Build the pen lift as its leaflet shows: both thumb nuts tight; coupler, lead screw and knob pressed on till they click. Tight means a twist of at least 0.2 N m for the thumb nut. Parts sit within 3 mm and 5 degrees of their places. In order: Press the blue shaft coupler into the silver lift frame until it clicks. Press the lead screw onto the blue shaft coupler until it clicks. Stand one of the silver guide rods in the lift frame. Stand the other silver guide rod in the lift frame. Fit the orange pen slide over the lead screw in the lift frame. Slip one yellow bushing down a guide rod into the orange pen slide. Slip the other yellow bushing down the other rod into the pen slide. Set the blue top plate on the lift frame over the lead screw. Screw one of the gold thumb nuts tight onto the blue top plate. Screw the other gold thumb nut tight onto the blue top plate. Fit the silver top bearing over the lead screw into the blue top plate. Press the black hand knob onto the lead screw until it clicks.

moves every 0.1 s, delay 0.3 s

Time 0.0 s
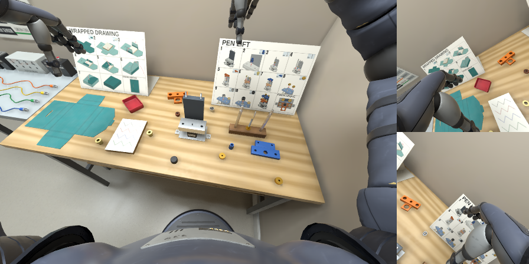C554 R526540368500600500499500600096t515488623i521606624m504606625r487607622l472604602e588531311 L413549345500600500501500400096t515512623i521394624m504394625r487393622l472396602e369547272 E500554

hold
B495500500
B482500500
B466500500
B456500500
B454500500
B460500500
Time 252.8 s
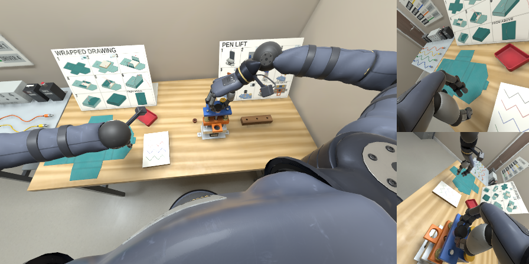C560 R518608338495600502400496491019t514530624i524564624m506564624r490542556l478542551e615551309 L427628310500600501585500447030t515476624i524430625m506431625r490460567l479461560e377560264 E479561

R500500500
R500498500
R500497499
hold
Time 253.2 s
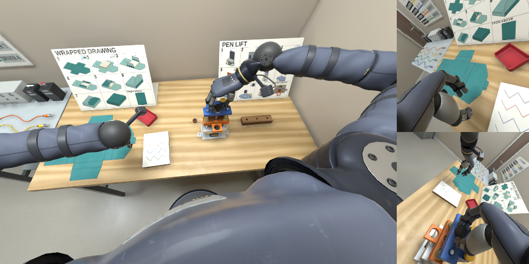C560 R519608338496600502400496491019t514530624i524564624m506564625r490542556l478542551e616551309 L427628310500600501585500447030t515476624i524430625m506431625r490460567l479461560e377560264 E479561

hold
R500499499t503521493i498491497m499490496
R500500499t501507498i499497499m500496499
Rt500499500i500501500m500501500
R500500500500499500500t500498500i500502500m501502500
Rt500497500i500503500m500503500
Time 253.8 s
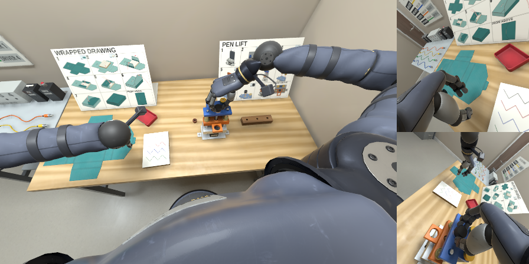C561 R519608338496600502400496491019t515530624i524565625m506564625r489543556l478542551e616551309 L427628310500600500585500447030t515476624i524430625m506431625r490460567l479461560e377560263 E479561

R500500500500500500500t500496500i500504500m500504500
Rt501491500i500509501m500509500r500500503l500498503
Rt501493500i500506501m500507500r500499504l500499504
Ri500503500r500498507l501498506
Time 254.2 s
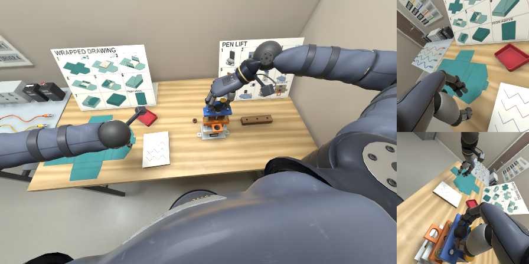C561 R519608338496600501401496490025t514527624i524567625m506566625r489543556l478542551e615551309 L427628310500600500585500447030t515476624i524430625m506431625r490460567l479461560e377560264 E479561

Rl501499503
Rr500500503l500500502
R501498500r500500502l500500502
R504486499i500501500r500500502
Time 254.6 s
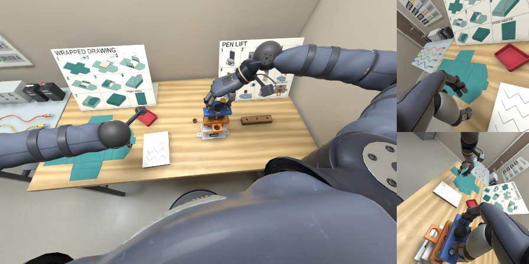C561 R519608338496600501401496490040t515519624i524574625m506574625r490541562l478540556e615551309 L427628310500600500585500447030t515476624i524430625m506431625r490460567l479461560e377560264 E479561

R510474499
R529475499r500500501l501500501
R547482499
R556486498
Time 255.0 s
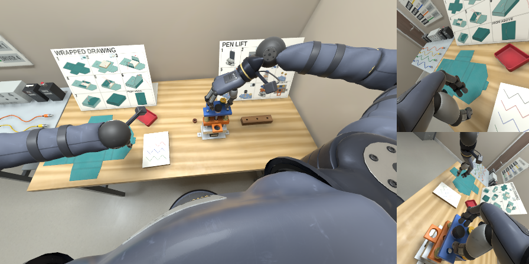C561 R520603337496600502401496490041t515519624i524574625m506575625r490541565l478540558e616551308 L427628310500600500585500447030t515476624i524430625m506431625r490460567l479461560e377560263 E479561

R557487499r500499501l500499501
R555487499e515504460 Le500499500
R553487500
R544490500
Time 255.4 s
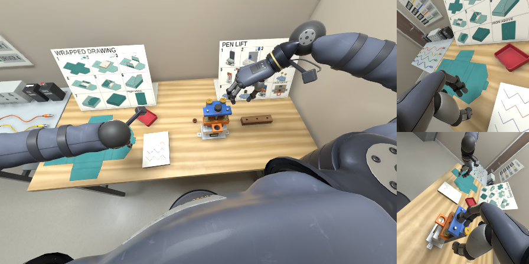C561 R540595337495600502401495491041t515519624i524575625m506575625r490541566l479540559e625549293 L426628310500600500585500447030t515476624i524430625m506431625r490460567l479461560e377560264 E479561

R533493499
R518496500
R506499500
hold
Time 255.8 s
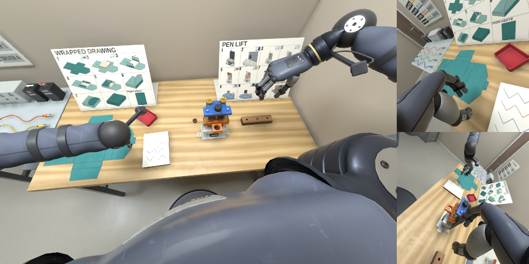C561 R560591337495600502401495490041t515519624i524575625m506575625r490540566l478539560e630551278 L427628310500600500585500447030t515476624i524430625m506431625r490460567l479461560e377560264 E479561

hold
hold
hold
hold
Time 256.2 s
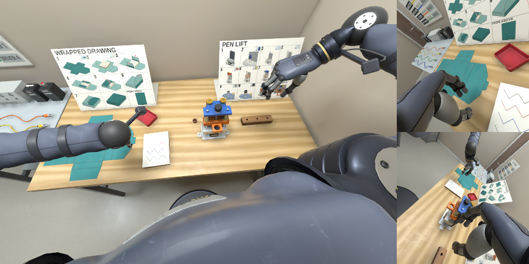C561 R565590337495600502401496490041t515519624i524575625m506575625r490540566l478539560e631551275 L427628310500600500585500447030t515476624i524430625m506431625r490460567l479461560e377560264 E479561

hold
hold
hold
hold
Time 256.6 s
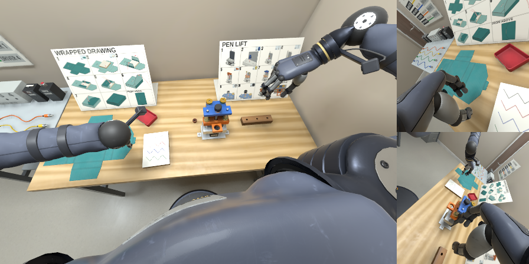C561 R564590337496600502401496490041t515519624i524575625m506575625r490540566l478539560e631551275 L426628310500600500585500447030t515476624i524430625m506431625r490460567l479461560e377560264 E479561

hold
hold
hold
hold
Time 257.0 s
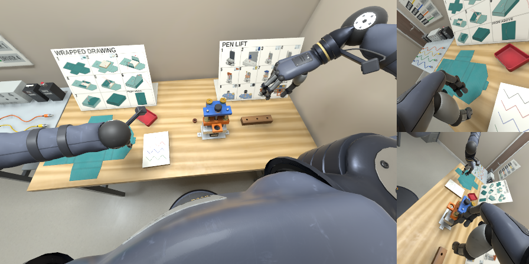C561 R565590337496600502401496490041t515519624i524575625m506575625r490540566l478539560e631551275 L427628310500600500585500447030t515476624i524430625m506431625r490460567l479461560e377560264 E479561

done
